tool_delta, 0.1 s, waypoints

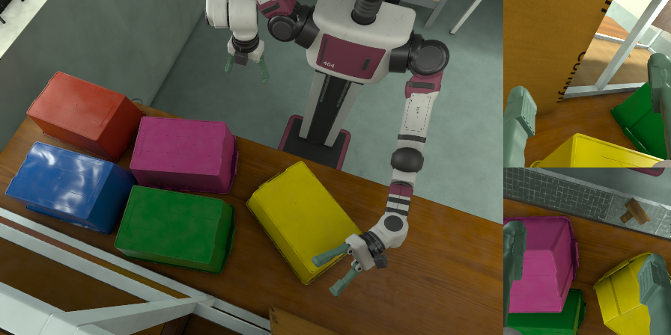R -30 763 591, 0 100 0, 93 0 -36, 100. L 169 840 31, -83 9 -55, -46 -66 59, 100. Camera 1953, -2 93 36, 100 2 0

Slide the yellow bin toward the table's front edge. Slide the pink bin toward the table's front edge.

R500501506 L495495501500500499500
